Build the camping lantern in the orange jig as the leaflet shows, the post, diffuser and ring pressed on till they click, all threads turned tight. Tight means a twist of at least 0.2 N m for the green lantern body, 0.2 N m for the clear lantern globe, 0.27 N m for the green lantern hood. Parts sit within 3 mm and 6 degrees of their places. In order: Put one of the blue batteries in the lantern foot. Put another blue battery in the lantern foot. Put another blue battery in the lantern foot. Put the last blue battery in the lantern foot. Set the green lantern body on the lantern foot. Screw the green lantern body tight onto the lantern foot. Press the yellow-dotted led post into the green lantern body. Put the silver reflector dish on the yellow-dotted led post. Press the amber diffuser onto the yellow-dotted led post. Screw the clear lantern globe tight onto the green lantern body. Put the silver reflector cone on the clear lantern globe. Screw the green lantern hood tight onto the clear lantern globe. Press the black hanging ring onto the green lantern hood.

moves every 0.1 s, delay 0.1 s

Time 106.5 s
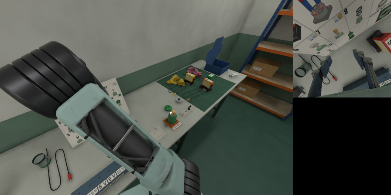C542 R407638339500600501592500538075e465525286

R455506469500484500500
R456506469500484501500
R456506468499484501500
R455507467499483500500
R455507469500483500500
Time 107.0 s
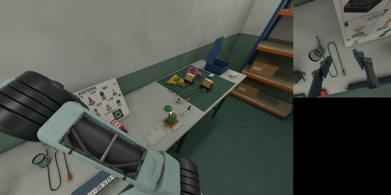C542 R383641322500600500576500565075e454535282

R455507469500484501500
R457507470500485501500
R464511474500487501500
R473514480500490501500
R484513489500494501500
